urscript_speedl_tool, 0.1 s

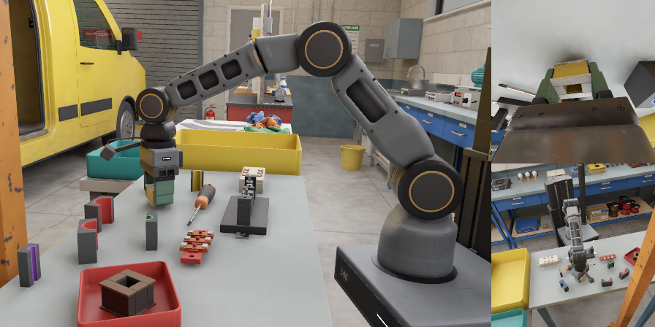R -172 273 876, 1 100 0, -49 0 87, 49. Base. Camera 298, 1 22 97, 100 -4 0

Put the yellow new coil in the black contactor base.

speedl(in_tool([0.000, 0.000, -0.156, 0.00, 0.00, 0.00]), a=5)
rq_move(143)
set_base([0.000, 0.000, 0.00])
